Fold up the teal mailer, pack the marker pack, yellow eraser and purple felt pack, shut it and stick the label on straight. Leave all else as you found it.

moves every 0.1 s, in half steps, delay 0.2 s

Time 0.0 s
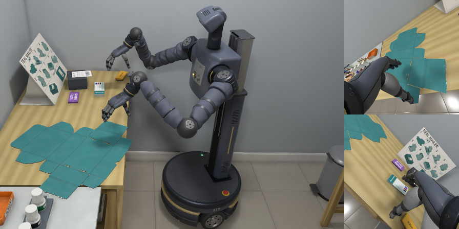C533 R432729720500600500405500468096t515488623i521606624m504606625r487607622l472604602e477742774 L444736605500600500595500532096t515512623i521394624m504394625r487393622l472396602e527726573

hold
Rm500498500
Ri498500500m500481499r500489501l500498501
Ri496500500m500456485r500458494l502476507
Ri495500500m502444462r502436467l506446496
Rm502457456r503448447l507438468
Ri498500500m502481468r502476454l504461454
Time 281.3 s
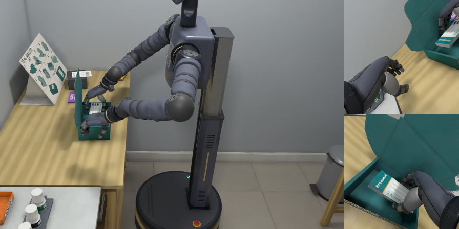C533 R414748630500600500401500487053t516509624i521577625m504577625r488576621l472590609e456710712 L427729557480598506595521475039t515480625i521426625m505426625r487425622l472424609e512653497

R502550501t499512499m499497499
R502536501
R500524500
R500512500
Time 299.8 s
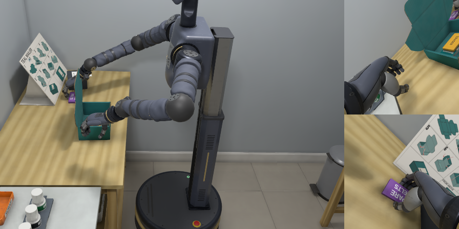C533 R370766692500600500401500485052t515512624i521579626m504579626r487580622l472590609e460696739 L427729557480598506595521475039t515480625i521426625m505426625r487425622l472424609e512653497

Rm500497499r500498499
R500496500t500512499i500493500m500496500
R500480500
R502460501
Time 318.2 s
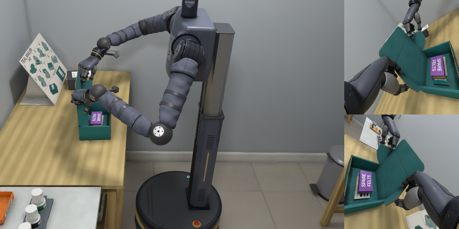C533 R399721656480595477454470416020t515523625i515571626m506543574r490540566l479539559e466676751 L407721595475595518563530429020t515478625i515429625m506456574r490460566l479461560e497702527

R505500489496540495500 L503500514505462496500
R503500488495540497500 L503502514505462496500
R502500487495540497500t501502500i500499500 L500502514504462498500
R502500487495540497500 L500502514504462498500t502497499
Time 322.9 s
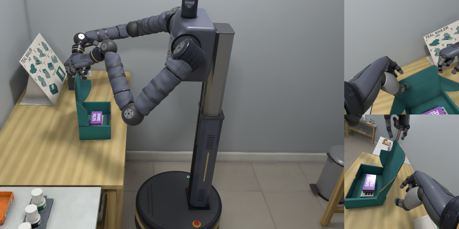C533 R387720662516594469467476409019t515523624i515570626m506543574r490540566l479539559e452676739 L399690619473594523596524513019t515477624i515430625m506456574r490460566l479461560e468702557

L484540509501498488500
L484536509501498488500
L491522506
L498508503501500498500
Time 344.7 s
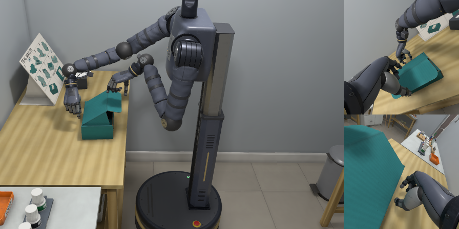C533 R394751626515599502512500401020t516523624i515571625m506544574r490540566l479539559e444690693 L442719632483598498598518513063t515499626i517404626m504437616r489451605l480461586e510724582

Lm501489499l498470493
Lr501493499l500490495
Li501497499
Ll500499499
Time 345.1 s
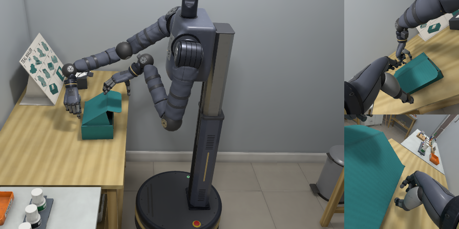C533 R394751626515599502512500401020t516523624i515571625m506544574r490540566l479539559e444690693 L442719632483598498598518513096t515512623i520397625m504394625r487396622l472398603e510724582

hold
hold
hold
hold
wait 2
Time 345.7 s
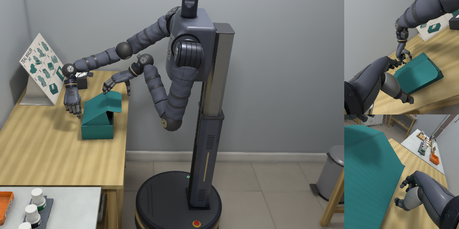C533 R394751626515599502512500401020t516523624i515571625m506544574r490540566l479539559e444690693 L442719632483598498598518513096t515512623i521396625m504393625r488393622l473399604e510724582

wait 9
Re492490504
hold
hold
hold
hold
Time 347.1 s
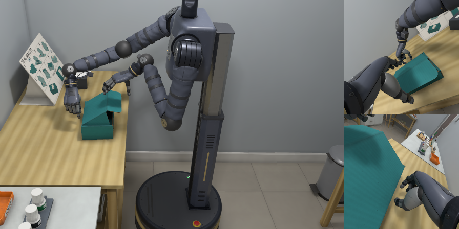C533 R394751626515599502512500401020t516523624i515571625m506544574r490540566l479539559e443689693 L442719632483598498598518513096t515512623i521396625m504393625r488393622l472398604e510724582

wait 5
R508500503e499500512 L500512500500500507500t500492502i500505501m500505500r500505500l500503502
R515502503e503504521 L503524499499500516500i500505501
R512502503 L507540500498500525500m500505500
L509550501496500531500m500505500r500504500e534500439
L510558500495500535500i500496498
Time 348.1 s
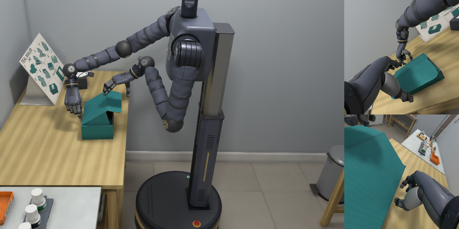C533 R396751626515599502512500401020t516523624i515571625m506544574r490540566l479539559e443689696 L441722632477597497596523513092t515507624i521402627m504397625r488397622l472401605e512724578

L510560500495500535500i500496498
L509560501496502531500t500496500i500494498m499500500
L506560502499502523500t500490501i500497499m500501500
L496556499499500512500t500485501i500501500m500503500
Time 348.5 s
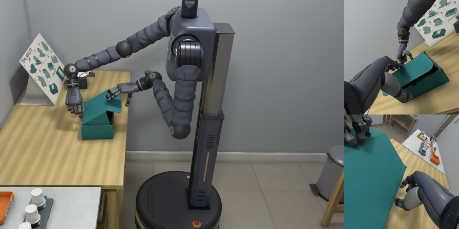C533 R396751626515599502512500401020t516523624i515571625m506544574r490540566l479539559e443689696 L442733632454589494588547512086t515504625i521405627m504402625r488401622l472401605e520724567

L482548498t500489501m500504500
Rt501499501 L470522494t500509499i501495498m500499500e478500497
Rt502499501 L465494495501500496500t499513499i501492497m500498500
L463478494t500510498i501493496
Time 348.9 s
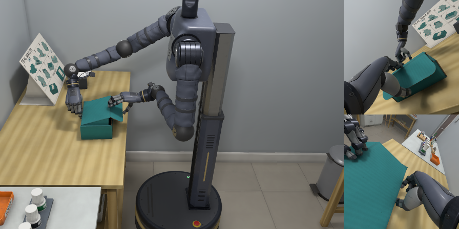C533 R396751626515599502512500401020t514523624i515571625m506544574r490540566l479539559e443689696 L442744632444582493582557510072t515493626i520407628m504404625r488401622l472401605e522723563

Ri500501500 L463474497t500502499i501488496m500501500r500503500l500501501
L462478496501500496500t500493501i500496499m500502500r500504500l500502501
L457484495501500488500t500497501i499500500m500499500r500500499l499500500
Rt502499500i500501501 L454492493502500482500i500506501r500498500l500498499
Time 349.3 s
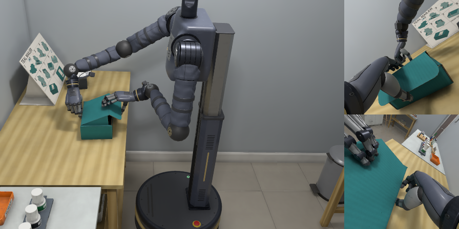C533 R396751626515599502512500401020t514522625i515571625m506544574r490540566l479539559e443689696 L435741631445583493583555510091t515507624i521400625m504402625r488402622l472401605e517723563

L451498494503500478500i500504500l500498499
L454502493502500475500
Rt503499500 L460504495503500478500t500496501e458494512
L475502498502500487500t500495501
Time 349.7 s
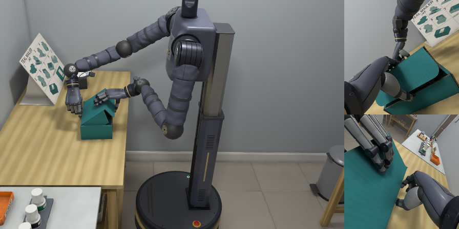C533 R396751626515599502512500401021t514522624i515572626m506544574r490540566l479539559e443689696 L426739630456590495589544511091t515507624i521402625m504402625r488401622l472403606e510723566

hold
Ri500499499 Lt501494501i500501500
hold
hold
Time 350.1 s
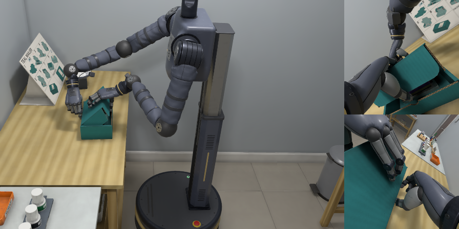C533 R396751626515599502512500401021t515522624i515572626m506543574r490540566l479539559e443689696 L420740629466594496593534511090t515506624i521401625m504402625r488401622l473403606e504722568

hold
hold
Ri499500500 L500512500500498493500
L502522501501498484500
L505518503503498473500
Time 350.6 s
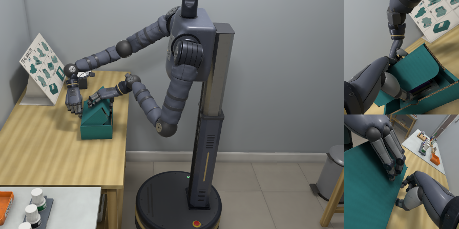C533 R396751626515599502513500401021t515522624i515571625m506544574r490540566l479539559e443689696 L421740629466594496593534511087t515504624i521403625m504402625r488401622l473403606e504722568

L511514502504500466500i500502501m500502500
L513522502503500463500i500504502m500505501
R500500500t503500500i501500500 L513528502504500466500i500506502m500507501r500503500
L507522500503500478500i500506501
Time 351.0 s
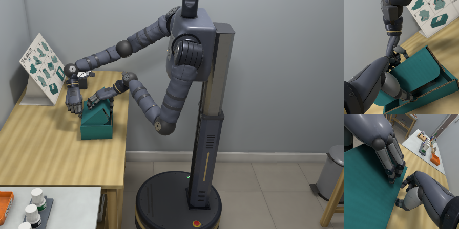C533 R396751626515599502513500401021t515522624i514572625m506544574r490540566l479539559e443689696 L422742629481598498597520513093t515506624i521397624m504397624r488399621l473403606e502722571

Lm501508502
L507526500501500488500i501508501m501509502
Rt504500500 Li501509502m501510503r500502501
Rt504501501 Lm501511502
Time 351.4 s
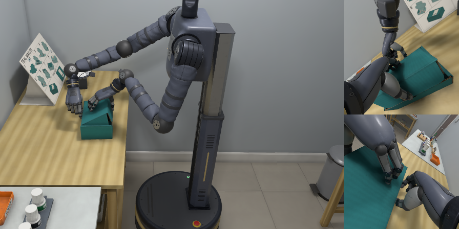C533 R396751626515599502513500401021t515522624i515571625m506544574r490540566l479539559e443689696 L423742630491600500599509513092t515505624i521398624m503397624r488401621l473403606e500722574

Li501510503m501512503
Lt500495500m501513502r500502500
Li500511502m501514502
Rt504501500 Lm501514503r500502500
Ri500500501 Lt499495501i500511502m501515503
Ri499500501 L510526500i501511502m501515502
Rt503501499 L510518500497500501500t499494502i501511502m501516502r500501500
L507510500497500512500r500499500
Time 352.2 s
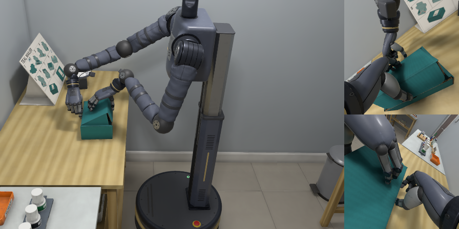C533 R396751626515599502513500401021t515522625i515572626m506543574r490540566l479539559e443689696 L423742630491600499599509513091t515506624i521400625m504399625r488402622l473403606e500722574

Ri500499499 L500508500498502511500t500492502m501515501
L491510499t500490502i500508501e494498491
L488518497502500487500t500489502i500505500m501509499e482496502
L489522498502500475500t500488502i500502500m500506499e479494510
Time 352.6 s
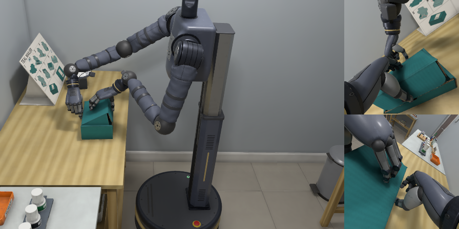C533 R396751626515599502513500401021t516522624i515571626m506543574r490540566l479539559e443689696 L422742630483598498598517513087t515509624i522407627m504407627r488402622l473403606e502722572

Rt502501500 L496520499502500479500t500489502i499498500m500503500
L501522498502500487500i499497500m500501501
L501522498t501489501i500496499m501500501
Lt501489501i500496499m501500502
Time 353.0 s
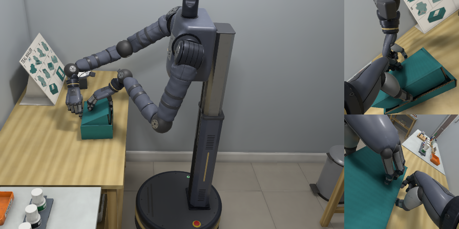C533 R397751626515599502513500401021t515522624i515571625m506544574r490540566l479539559e443689696 L421742630491600499599509513082t514506624i521409627m504409624r488402622l473403606e498721573

Ri500501500 Li500495499m501499502
Lm500499502
Li500497500m500500502
Li500498500
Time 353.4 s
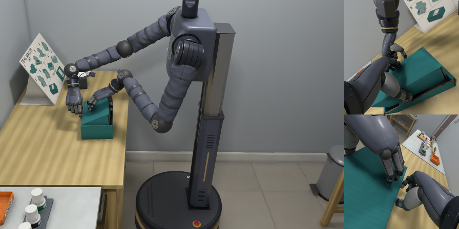C533 R397751626515599502513500401021t515522624i515571625m506544574r490540566l479539559e443689696 L421743630491600499599509513085t514504624i521404625m505404625r488402622l473403606e498721573

Lm500502502
Lt502492502
Rt503502500
L506514499
L514512500m500505501
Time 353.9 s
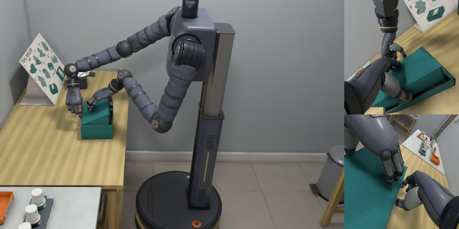C533 R397751626515599502513500401021t515522624i515572625m506544574r490540566l479539559e443689696 L421743630492600499599508513088t514504624i521401625m504400626r488402622l473403606e498721573

L521514502500500493500i500502500m499507500
L522516503501500491500t502494501m499510501
L519514501501500491500i500505501m499512501
Rt499499500 Lt501496500i501506501m500514501
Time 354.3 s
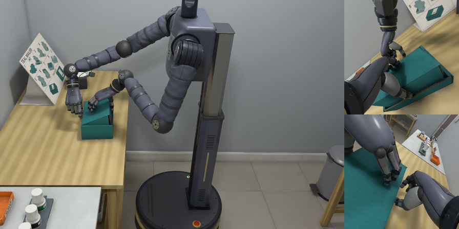C533 R396751626515599502513500401020t517523624i515572625m506544574r490540566l479539559e443689696 L423743630493600499599507512090t515501625i521397624m504395625r488401622l473403606e500722573

Rt498499500 Li501507502m500515501
Lt500496500i500508502m500517501
Rt498499500 Li500508502m500517501
Lt499495501i500508502m500518501
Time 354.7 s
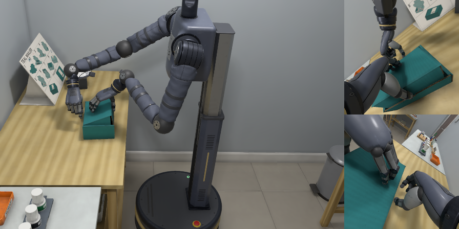C533 R396751626515599502512500401020t516523624i515572625m506544574r490540566l479539559e443689696 L424744630494600500599506512091t516503625i521399625m504396625r488401622l473403606e501722573

Lt499495501m500518501
Li500508501m500518500
Lt499494501m500518500
L504512501t498497501i500504501m500515500r500497500l500496498
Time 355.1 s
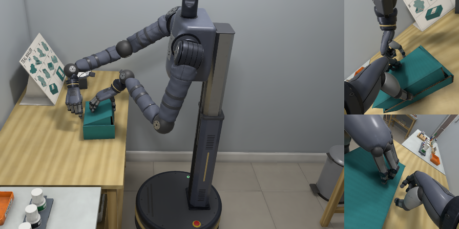C533 R396751626515599502512500401021t515522624i515572625m506544574r490540566l479539559e443689696 L424744630494600500599506512090t516505624i521401625m504399625r488401622l473403606e501722573

L497502501499498497500i500503502m500514501
L493488500500496500500
L509478501499498497500i500501501
L533470505500498493500i500497499m500505500
L550466508501500491500t500499500i500495498m500492500
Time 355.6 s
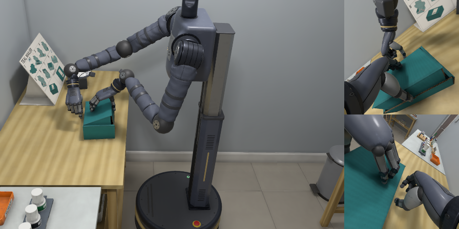C533 R396751626515599502512500401021t515522624i515572625m506544574r490540566l479539559e443689696 L424742630492600499599508514087t514507624i521404627m504407626r487399622l472399604e500722574

L558468508501500491500t501503500m500487500e513504509
L557478509501500488500t501504499m500488499e512504511
L549492506503500485500e513504513
L535510505503500485500i500499500e514504507
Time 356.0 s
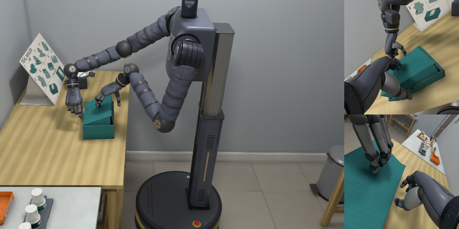C533 R396751626515599502512500401021t515522624i515572625m506544574r490540566l479539559e443689696 L433736631497600500599503514086t514504625i521400625m504405626r487398622l472399604e502722576

L524524504501500488500t500501500m500499500
L515532503500500493500
L512536501
L509536501m501502501
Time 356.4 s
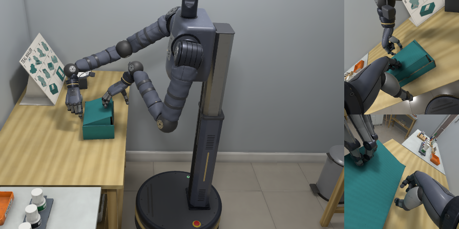C533 R396751626515599502512500401021t515522624i515572625m506544574r490540566l479539559e443689696 L441737633507600501599493514094t515507624i521398625m504398625r487398622l472399604e505723577

L507532500m501503501
L504528501
L503522499m500505501
L503514499
